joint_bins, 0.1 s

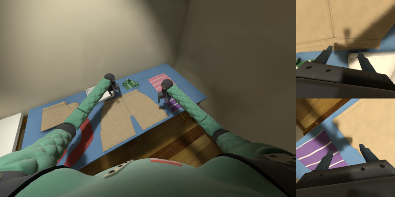R joints 22 29 -35 108 37 -107 34, 668 -183 934, 0 -1 -100, -13 99 -1, 84. L joints 32 29 -35 83 40 -97 35, 822 287 889, 0 0 -100, -16 99 0, 80. Torso joints 915. Base. Camera 140 -4 1667, 61 -4 -79, -6 -100 0

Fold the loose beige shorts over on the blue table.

130 127 120 132 128 128 135 188 127 129 129 129 128 127 132 176 127 128 128 128
